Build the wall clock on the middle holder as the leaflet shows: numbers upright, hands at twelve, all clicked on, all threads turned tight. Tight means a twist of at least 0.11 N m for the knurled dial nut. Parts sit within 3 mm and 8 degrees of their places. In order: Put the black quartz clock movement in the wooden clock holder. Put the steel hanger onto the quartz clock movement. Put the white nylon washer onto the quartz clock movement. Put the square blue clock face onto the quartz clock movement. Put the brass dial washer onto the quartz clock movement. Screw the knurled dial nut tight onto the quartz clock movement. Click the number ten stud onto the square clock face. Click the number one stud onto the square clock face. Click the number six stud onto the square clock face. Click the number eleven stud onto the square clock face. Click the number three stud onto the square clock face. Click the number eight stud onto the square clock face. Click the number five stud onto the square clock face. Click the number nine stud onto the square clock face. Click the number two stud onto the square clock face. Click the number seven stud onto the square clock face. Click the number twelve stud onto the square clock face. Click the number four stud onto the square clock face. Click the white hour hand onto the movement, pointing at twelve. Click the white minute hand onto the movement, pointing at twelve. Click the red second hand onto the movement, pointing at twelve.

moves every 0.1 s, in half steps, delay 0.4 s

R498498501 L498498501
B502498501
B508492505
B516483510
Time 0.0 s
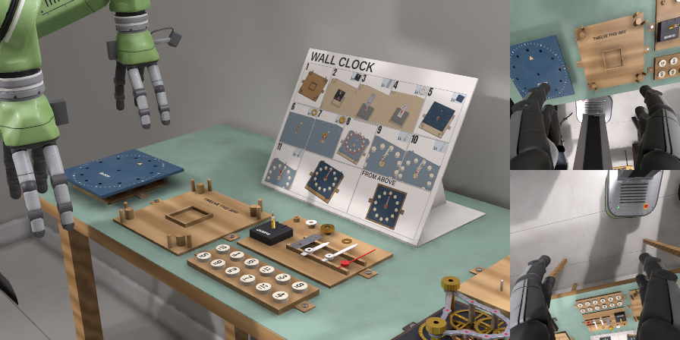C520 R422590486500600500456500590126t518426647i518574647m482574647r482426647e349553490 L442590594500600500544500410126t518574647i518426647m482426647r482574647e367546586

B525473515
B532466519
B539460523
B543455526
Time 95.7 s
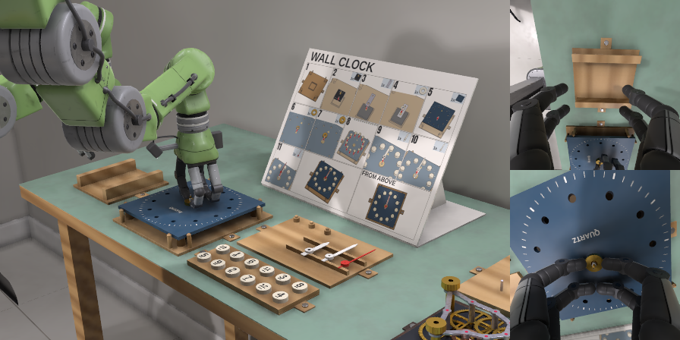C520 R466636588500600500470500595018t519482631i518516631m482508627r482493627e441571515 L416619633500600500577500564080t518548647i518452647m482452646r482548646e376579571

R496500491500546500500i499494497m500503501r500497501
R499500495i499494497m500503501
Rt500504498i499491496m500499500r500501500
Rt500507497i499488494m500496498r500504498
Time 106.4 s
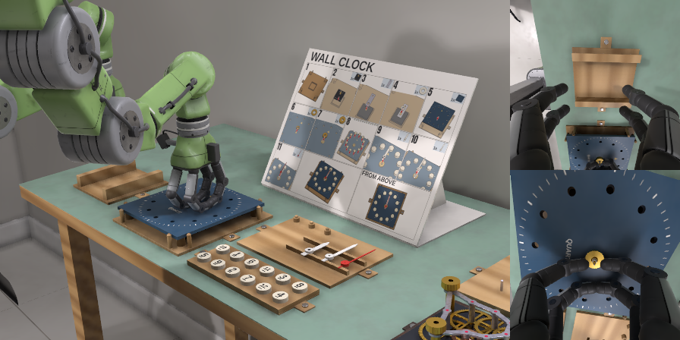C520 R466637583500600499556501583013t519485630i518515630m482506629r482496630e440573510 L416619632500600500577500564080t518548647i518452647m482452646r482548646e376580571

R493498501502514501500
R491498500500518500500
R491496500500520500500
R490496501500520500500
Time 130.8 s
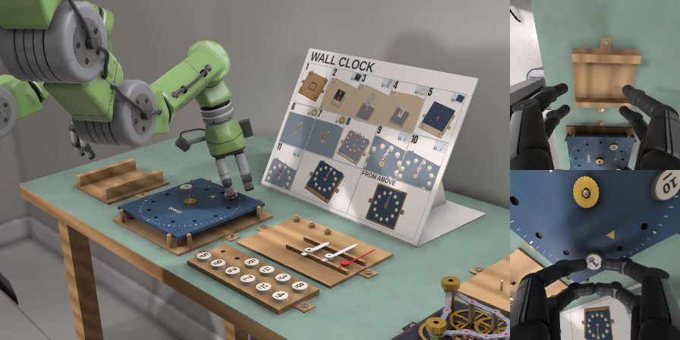C520 R485632590518598502489500599017t518483631i518516631m482507628r482493627e444569517 L416619633500600500577500564080t518548647i518452647m482452646r482548646e376580571

Rt500506497i500492496m500498499r500502499
Rt500507496i500489494m500495497r500505497
Rt500508496i500488494m500494497r500505497
Rt500507496m500497498
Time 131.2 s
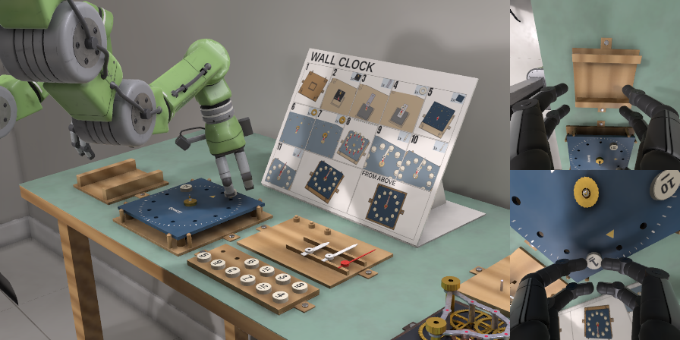C520 R485632591519598502489500599017t519483631i518516631m482510629r482490629e444569517 L416619633500600500577500564080t518548647i518452647m482452646r482548646e376580571

Ri500490494m500499500r500501500
R498500496500498500500t500506497i500491495m500501501r500500501
R498502496500496500500t500505497i500492496r500499501
Ri500493496m500502501r500498501
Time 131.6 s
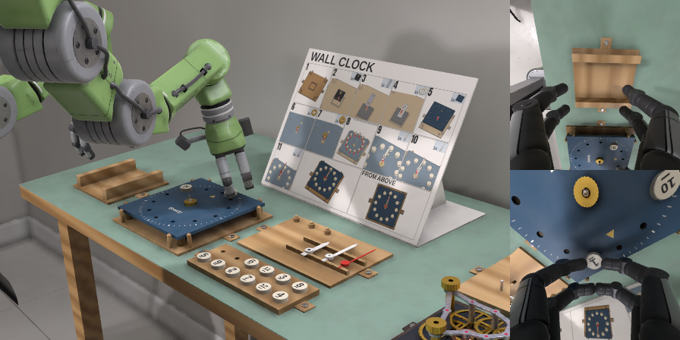C520 R485632591519598502489500599017t519483631i518516631m482506627r482493627e444569517 L416619633500600500577500564080t518548647i518452647m482452646r482548646e376580571

R499502497t500504498i500494497m500502501r500497501
R499504497t500503498i500495497m500503501
R498506499r500498501
Rt500504498i500493497m500500501r500501500
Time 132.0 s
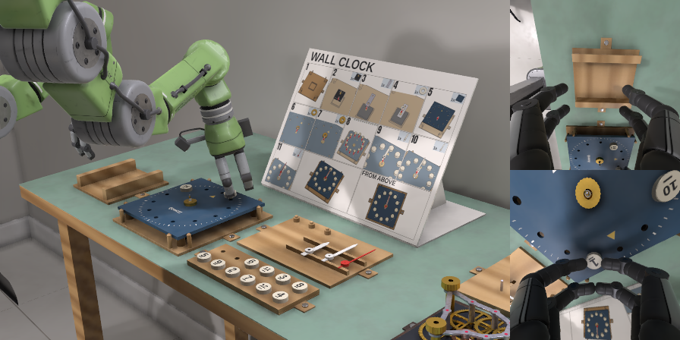C520 R485632590519598502487500599017t519483631i518516631m482507628r482492628e444569517 L416619633500600500577500564080t518548647i518452647m482452646r482548646e376580571

R499502497t500506497i500491496m500497499r500503499
Rt500509495i500488493m500493496r500507496
Ri500487493
Rt500508496i500489494m500497498r500503499
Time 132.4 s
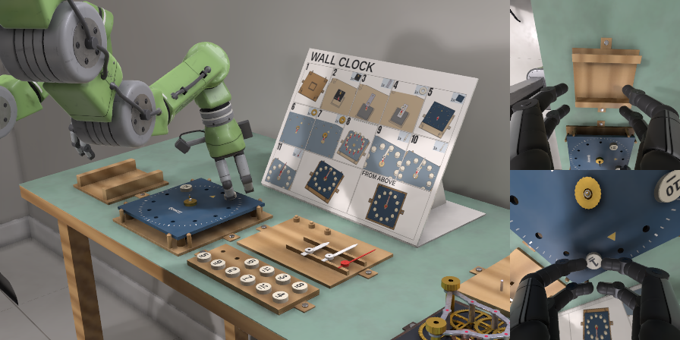C520 R485633590519598502487500599017t519482631i518516631m482510629r482490629e444569517 L416619633500600500577500564080t518548647i518452647m482452646r482548646e376580571

Rt500506496i500490495m500499500r500500501
Rt500505497i500492496m500501501r500498501
R501500498t500504498i500494497m500503502r500497502
R501502498r500497501
Rt500503498i500495497m500503501r500497501
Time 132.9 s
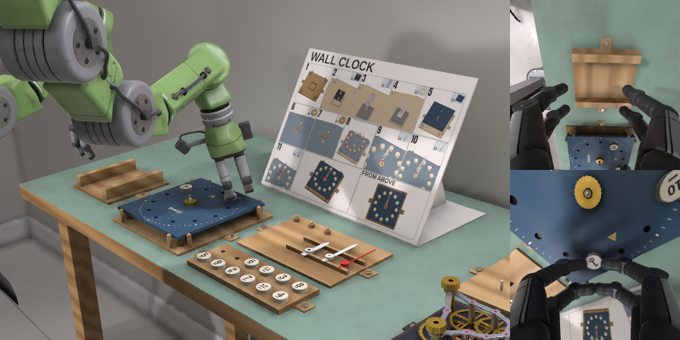C520 R485633590519598502487500599017t519483632i518516631m482506627r482494627e444570517 L416619633500600500577500564080t518548647i518452647m482452646r482548646e376580571

Ri500495498
Rt500505498i500494497m500500499r500501500
Rt500507497i500491496m500497498r500504498
R499504497t500513493i500481489m500487492r500514492
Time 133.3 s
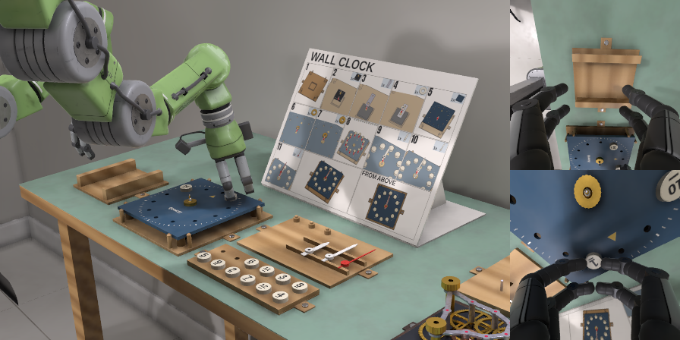C520 R485634591518598502487500599017t519482631i518516631m482508629r482491629e444569517 L416619633500600500577500564080t518548647i518452647m482452646r482548646e376580571

R499514495t499522485i500470476m500476482r500524481
R499524495t499528478i500463465m500472474r500527474
R498532492m500473476
R498534492i500462467r500527475
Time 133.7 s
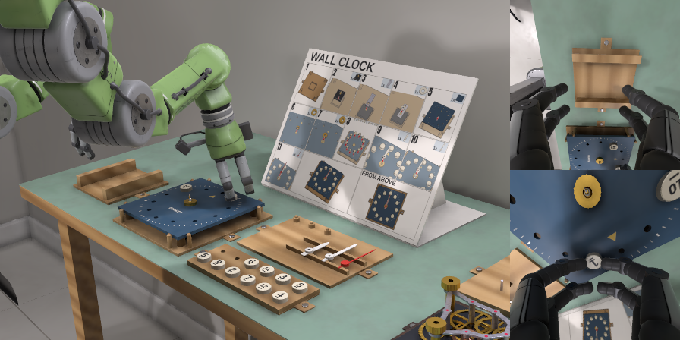C520 R485634590518598502487500599017t519483631i518516631m482509628r482491629e444569517 L416619633500600500577500564080t518548647i518452647m482452646r482548646e376580571

Rm500473476
hold
hold
R497522494t499522486i500468477m500478482r500523482
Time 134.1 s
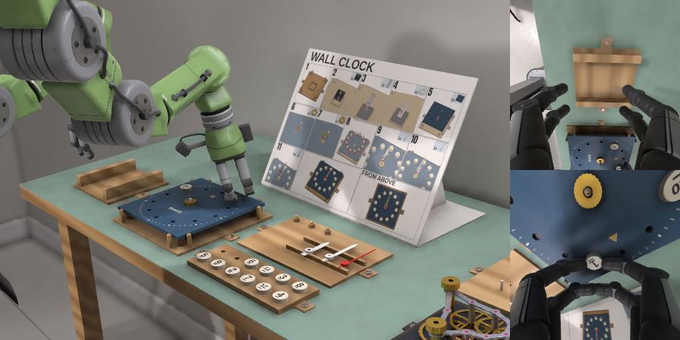C520 R485635590519598503487499599017t519483630i518517630m482505626r482494626e444569517 L416618632500600500577500564080t518548647i518452647m482452646r482548646e376579571

R497512494t500508496i500487495m500491495r500509495
R498506496t500499500i500499500m500499500r500501500
R497500498t500498499i500501500m500501500r500499500
R498498496t500498500m500502500r500498500
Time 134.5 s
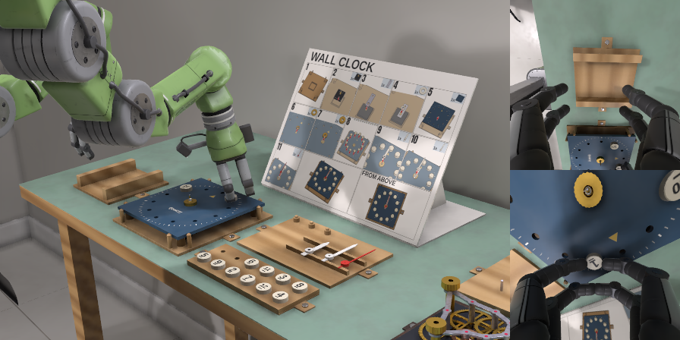C520 R485635590518598504487499599017t519483629i518517630m482505626r482494627e445569518 L416618632500600500577500564080t518548647i518452647m482452646r482548646e376580571

R498492496t500498500i500503501m500502500r500498500
R499474495t500495500i500506500m500507500r500493500
R500458488i500507501m500513502r500488502
R507464456t499498501i500505500m500513503r500489502
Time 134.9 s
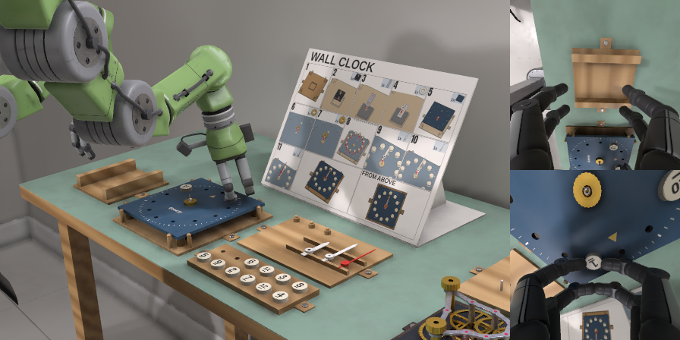C520 R485635591518598502487500599018t519482629i518516630m482506627r482493628e444570517 L416619633500600500577500564080t518548647i518452647m482452646r482548646e376580571

R513482420500498500500i500501500r500492502
R517496394r500495502
R516498387m500502501
R516500387498498499500
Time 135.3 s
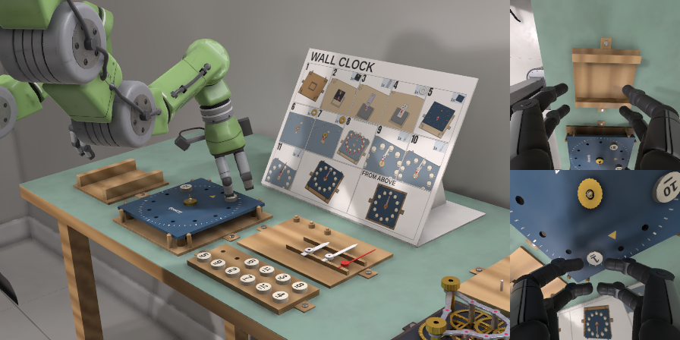C520 R485630590519598503487500599027t519478629i518521630m482512628r482487628e444570516 L416619633500600500577500564080t518548647i518452647m482452646r482548646e376580571

R515500389
R517502390m500501500
R517502390
R517506390
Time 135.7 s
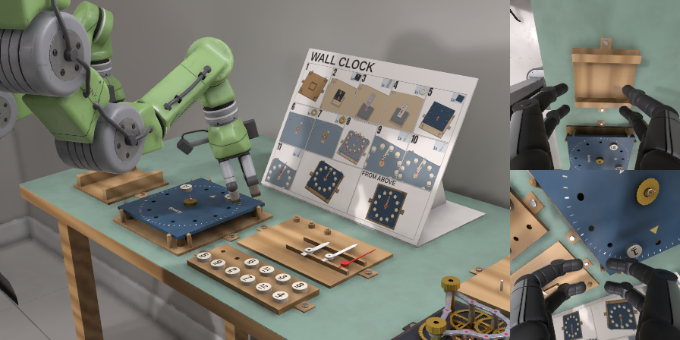C520 R488628571518598503486499599029t519477631i518522631m482521630r482479630e440574501 L416619633500600500577500564080t518548647i518452647m482452646r482548646e376580571

R517512394498498499500
R511530421
R505546450
R503546479
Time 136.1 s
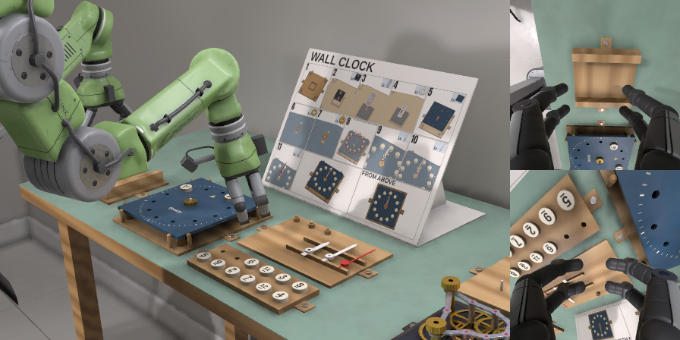C520 R491628549518598503485499599028t518477631i518522631m482522631r482478631e433577486 L416619633500600500577500564080t518548647i518452647m482452646r482548646e376580571

R502536492
R498524499
R498516499
R498510499
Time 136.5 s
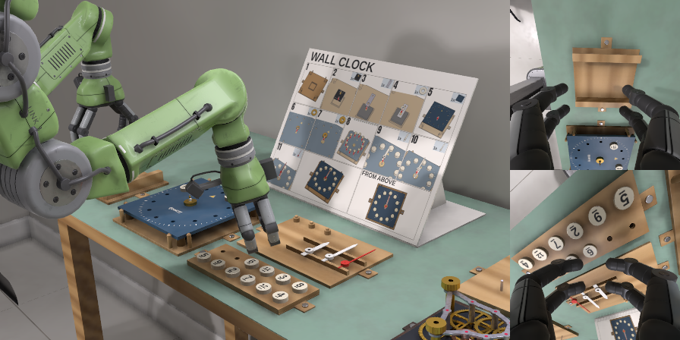C520 R494633533519598503484500599028t518478631i518522631m482522630r482478631e426577478 L416619632500600500577500564080t518548647i518452647m482452646r482548646e376580571

hold
R498502499
hold
hold
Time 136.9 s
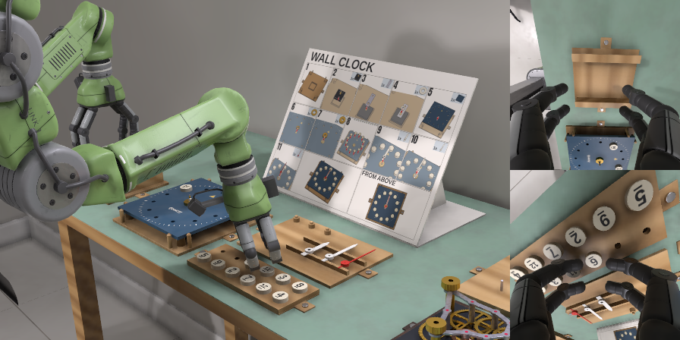C520 R494639532519598503484500599028t518478631i518522631m482522630r482478631e426578478 L416619633500600500577500564080t518548647i518452647m482452646r482548646e376580571

hold
Rt500505500i500495500m500495500r500505500
hold
Rt500505500i500495500m500495500r500505500
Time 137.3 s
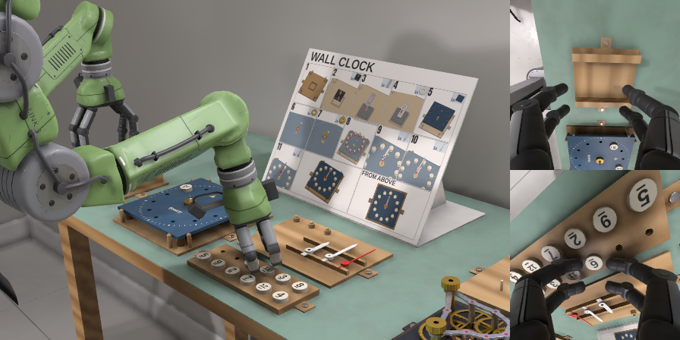C520 R494640532519598503484500599028t518478631i518522631m482522630r482478631e426578478 L416619633500600500577500564080t518548647i518452647m482452646r482548646e376580571

Rt500501500i500495500m500495500r500505500
Rt500498500i500499500m500499500r500501500
Rt500501498i500495497m500496497r500505497
R499494497t500504498i500494497m500495498r500505497
R499482497
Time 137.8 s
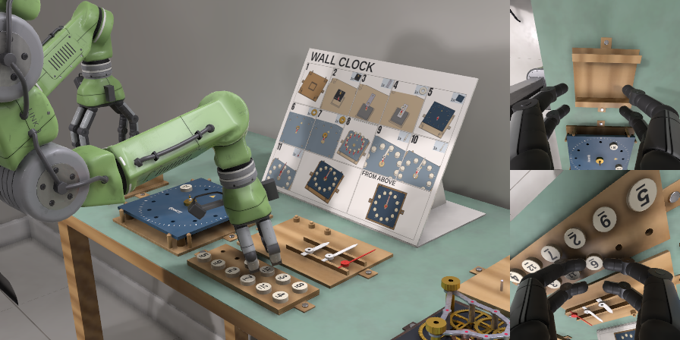C520 R494640532519598503484500599020t518482631i518518631m482518630r482482631e426578477 L416619633500600500577500564080t518548647i518452647m482452646r482548646e376580571

R497464501t500504499r500503499
R492444507500498500500t500505498i500493498m500497499r500503499
R473444524t500506498i500492497m500496499r500504499
R446462550t500507497i500490496m500495498r500505499
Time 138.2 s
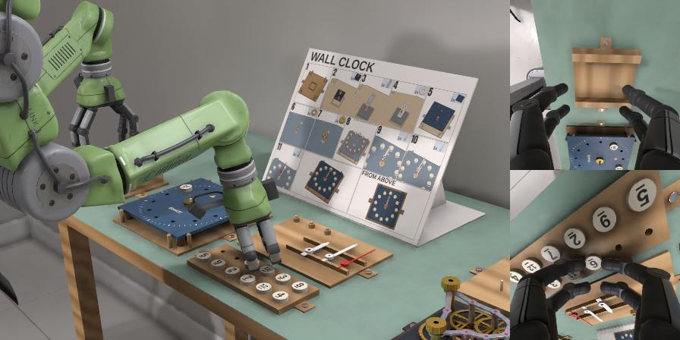C520 R494640532519598503484500599018t518481630i518515630m482514629r482487629e426578477 L416619633500600500577500564080t518548647i518452647m482452646r482548646e376580571

R428482570t500508496i500489495m500495498r500505498
R423492578t500509496i500487494m500495498r500505498
R420498579t500510495
R420500579502500501500i500485493m500495498r500505498
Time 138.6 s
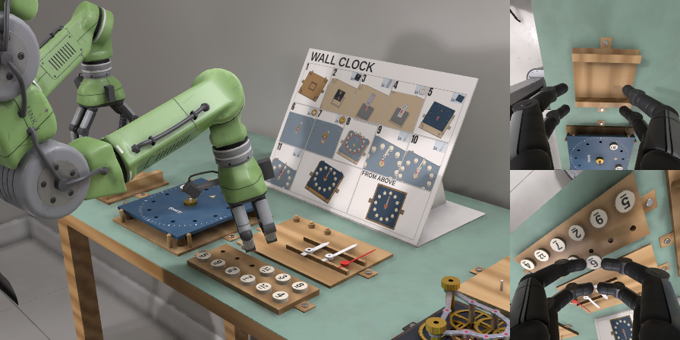C520 R492630534519598503483500599017t518482631i518516631m482510628r482491628e426577477 L416619633500600500577500564080t518548647i518452647m482452646r482548646e376580571

R419500578t500510494i500484492m500495497
R419500578t500511494i500483491m500494497r500506497
R422500575t500509495i500487493m500497498r500503498
R427500571t500507496i500489494m500499500r500501500
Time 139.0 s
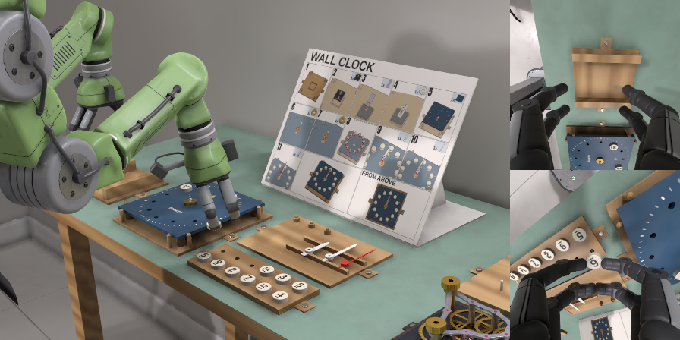C520 R477628549519598502483501599017t519483631i518516631m482506627r482494627e429577480 L416619633500600500577500564080t518548647i518452647m482452646r482548646e376580571

R440502558t500506497i500491496m500501501r500499501
R457504542t500505497i500493496m500502501r500498501
R475508523t500504498i500494497m500503501r500497501
R489512507
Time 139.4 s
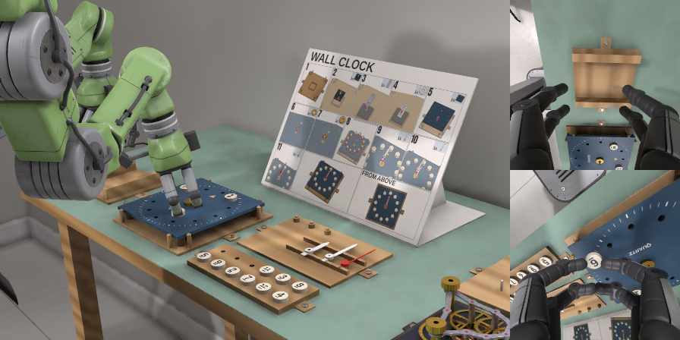C520 R461628565520598503483501599017t519483632i518516632m482506627r482494627e431577489 L416619633500600500577500564080t518548647i518452647m482452646r482548646e376580571

R498512499t500503498i500495497m500502501r500498501
R499508497i500495498m500502501r500498501
R501504498
Rt500504498i500494497m500499500r500500501
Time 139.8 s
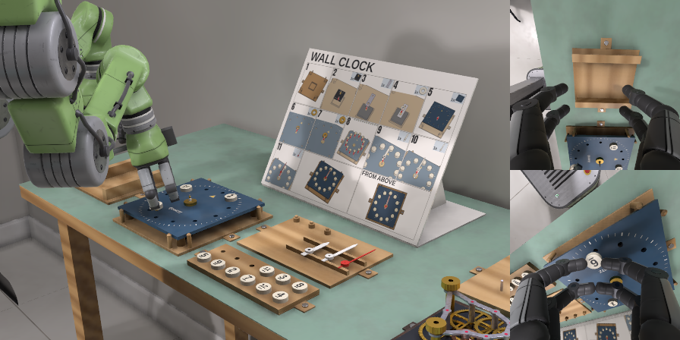C520 R451629575519598503483501599017t519483632i518516632m482508629r482492628e431576496 L416619633500600500577500564080t518548647i518452647m482452646r482548646e376580571

Rt500506497i500491495m500497498r500503498
Rt500507497i500490495m500495498r500505498
hold
R499500497500502500500t500506497m500499499r500502499
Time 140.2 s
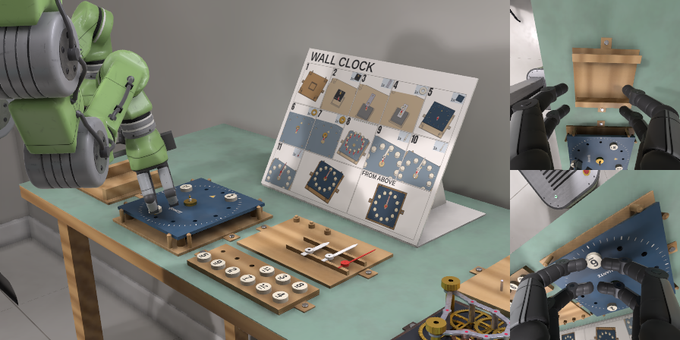C520 R451631575519598503483500599017t519483631i518516632m482510629r482490629e431577496 L416619633500600500577500564080t518548647i518452647m482452646r482548646e376580571

R498504496500508500500t500505497i500492496m500501500r500499500
R498506496500510500500t500504498i500493497m500502501r500498501
R499508497i500494497m500502501r500497501
R501506498t500503498m500503501
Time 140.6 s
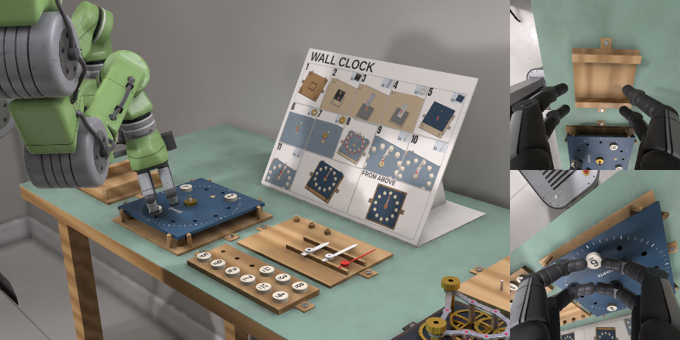C520 R451631575519598503483500599017t519483632i518516632m482507628r482493628e431577496 L416619633500600500577500564080t518548647i518452647m482452646r482548646e376580571

R499506497i500495497m500502501r500498501
R499504497m500502501
Rt500505498i500493497m500499500r500501500
Rt500507496i500490495m500496498r500504498
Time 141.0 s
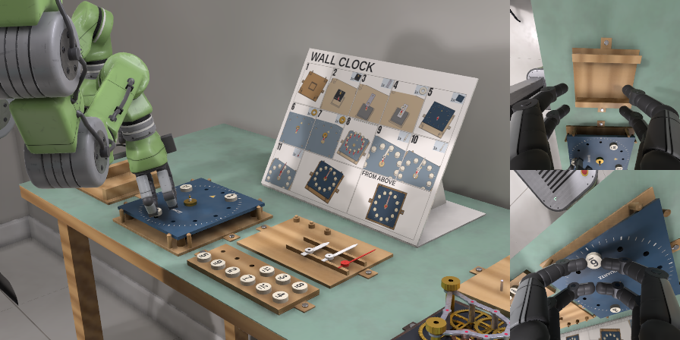C520 R451633575519598502488500599017t519483632i518516632m482509629r482492629e431577497 L416619633500600500577500564080t518548647i518452647m482452646r482548646e376580571

R499500497t500508496i500489494m500495497r500505497
Rt500507496i500489495m500496498r500504498
Ri500490495m500499499r500501499
R499504497t500513493i500482489m500491495r500509495
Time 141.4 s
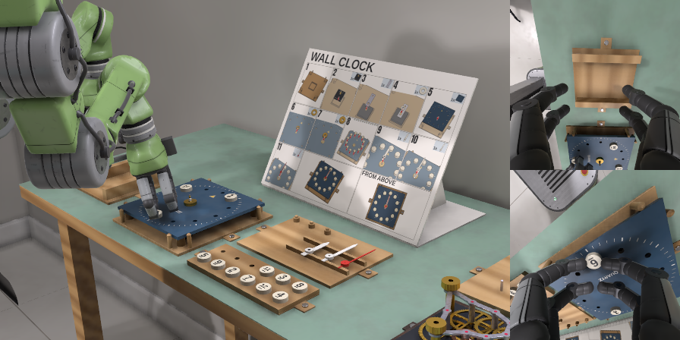C520 R451634575519598502488500599017t519482632i518516632m482510629r482490629e431577497 L416619633500600500577500564080t518548647i518452647m482452646r482548646e376580571

R499514495t500521485i500470477m500480485r500520485
R499524495t500525482i500466472m500476480r500524480
R498532492500500500500t500526481i500465471m500475479r500525479
R498532492i500464471
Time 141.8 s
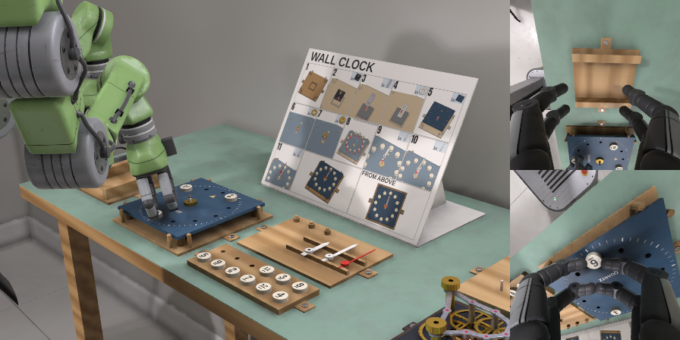C520 R451634575519598502488500599017t519483632i518516632m482507627r482493627e431577497 L416619633500600500577500564080t518548647i518452647m482452646r482548646e376580571

R498532492t499527483m500475479r500525479
Rt498528484i500463472m500474478
Rm500473477r500526477
Rt499529483i500463471m500473476
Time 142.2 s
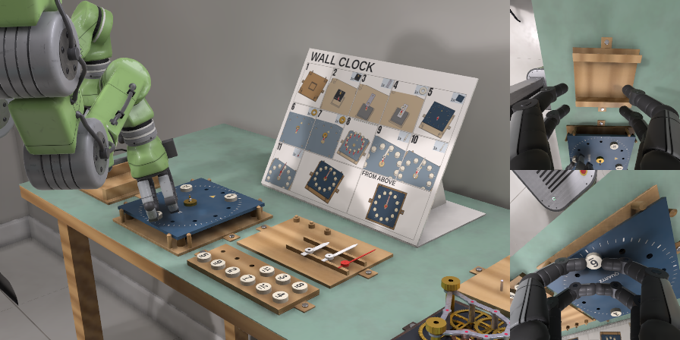C520 R451635575519598504487499599018t520482630i518516630m482506627r482495626e431577496 L416618632500600500577500564080t518548647i518452647m482452646r482548646e376579571

R499522493t501517492i500478488m500484489r500515489
R499514493t502502499i500499501m500499500r500501500
R500506496t502499499m500501500r500499500
R499498497t501497501i500501501m500502500
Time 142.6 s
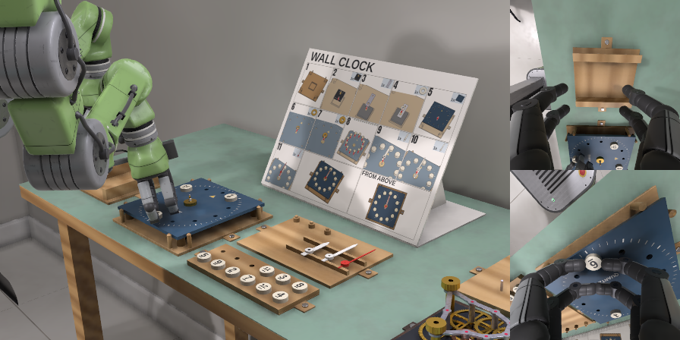C520 R451635575518598504488498599019t517481630i518516629m482506627r482495627e431577496 L416619632500600500577500564080t518548647i518452647m482452646r482548646e376580571

R499494497t500496502i500502501m500502499r500499499
Rt500497500r500499499
R499484495t500497500i500505500m500506501r500494501
R500464496t500497499m500512502r500487502
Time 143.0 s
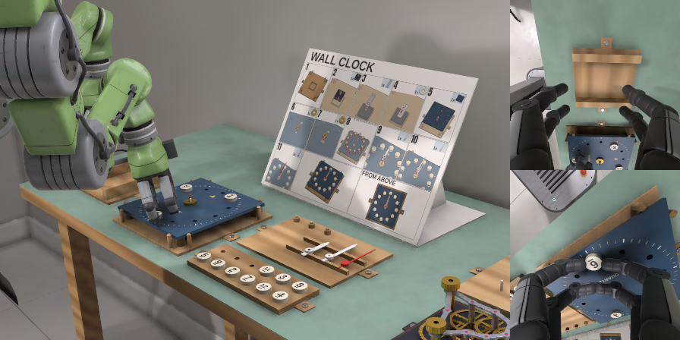C520 R451635575518598503488499599018t519481629i518516629m482507628r482494628e431577497 L416619633500600500577500564080t518548647i518452647m482452646r482548646e376580571

R517460482t499498501m500512503r500487503
R545474454500498500500t499500500m500509502r500490502
R566490429t499502500i500501500
R576496419
